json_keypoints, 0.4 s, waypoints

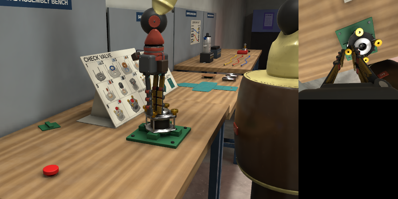R 484 55 115, 0 0 -100, -59 -81 0, 23. Base. Camera 424 966 390, 8 -96 -26, -100 -8 0
{"arm": {"points": [484.1, 54.9, 234.6, 497.1, 72.4, 114.6, 471.8, 37.7, 114.5]}, "base": [0.0, 0.0, 0.000]}

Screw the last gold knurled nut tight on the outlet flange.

{"arm": {"points": [484.5, 52.8, 234.9, 494.8, 53.0, 115.0, 474.7, 52.7, 114.9]}, "base": [0.0, -0.1, 0.000]}
